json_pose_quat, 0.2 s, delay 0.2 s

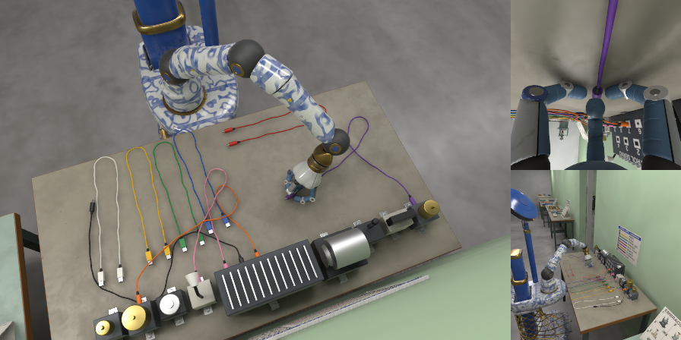R 554 210 8, 17 -53 -83, 95 -14 28, 28, tips 0 -23 132, 20 12 133, 18 -11 95. Base. Camera 866 -42 1086, -37 16 -92, 34 94 2
{"arm": {"position": [0.554, 0.210, 0.008], "rotation": [0.269, 0.747, 0.599, -0.103], "gripper": 0.028, "thumb": [0.000, -0.023, 0.132], "index": [0.020, 0.012, 0.133], "middle": [0.018, -0.011, 0.095]}, "base": [0.000, 0.000, 0.000]}

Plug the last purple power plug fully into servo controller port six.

{"arm": {"position": [0.554, 0.210, 0.007], "gripper": 0.001, "thumb": [0.000, -0.007, 0.139], "index": [0.009, 0.005, 0.136], "middle": [0.018, -0.011, 0.096]}}
